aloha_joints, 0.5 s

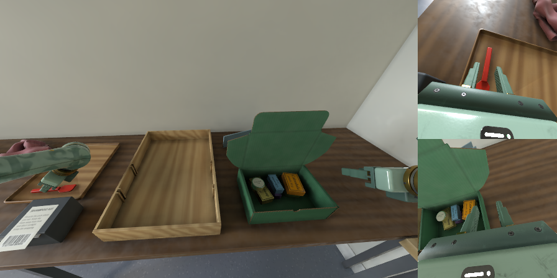R joints 97 89 -84 130 73 -60 -118, 531 -365 189, 74 9 -66, 13 -99 0, 39. L joints 99 72 -113 82 84 -110 -18, 440 667 43, -21 74 -64, 96 27 -1, 35. Torso joints 215. Base. Head 8 37. Camera 208 13 503, 79 12 -60, 15 -99 0
[1.726, 1.252, -1.977, 1.436, 1.466, -1.912, -0.309, 0.32, 1.689, 1.553, -1.466, 2.276, 1.266, -1.044, -2.058, 0.36, 0.215, 0.000, 0.000, 0.000, 0.148, 0.639]

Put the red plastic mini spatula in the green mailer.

[1.674, 1.239, -1.982, 1.376, 1.411, -1.806, -0.356, 0.32, 1.689, 1.552, -1.466, 2.276, 1.265, -1.045, -2.056, 0.36, 0.215, 0.000, 0.000, 0.000, 0.148, 0.639]
